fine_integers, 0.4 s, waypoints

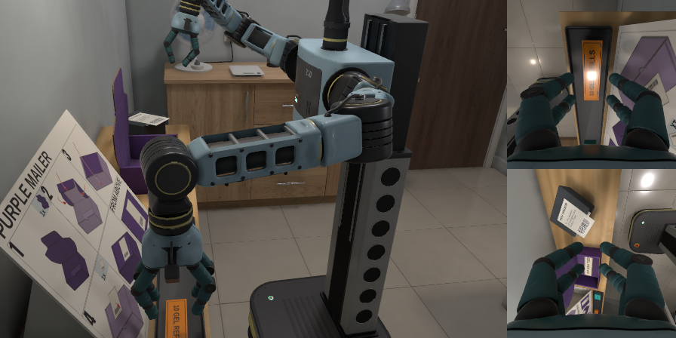R 431 -263 262, 24 6 -97, -97 4 -24, 22, tips 19 -19 131, 19 19 131, -19 19 131, -19 -19 131. L 489 550 72, 0 0 -100, 100 -5 0, 47, tips 19 32 131, 19 -31 131, -19 -32 131, -19 31 131. Base. Camera 496 1067 535, -20 -88 -43, -98 21 4
43109,-26268,26244,-20285,20978,-1870,2166,1859,-1867,13126,1857,1919,13117,-1857,1921,13117,-1857,-1902,13117,48914,55041,7219,22752,21658,-5,4693,1858,3181,13089,1857,-3132,13117,-1857,-3213,13083,-1857,3132,13112,0,0,0

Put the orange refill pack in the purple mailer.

43108,-26284,26241,-20276,20973,-1852,2133,1859,-1887,13131,1857,1921,13133,-1857,1922,13133,-1857,-1918,13133,48914,55052,4526,22757,21655,-8,3533,1858,2581,12989,1857,-2132,12917,-1857,-2313,12983,-1857,2132,12912,23,-24,3
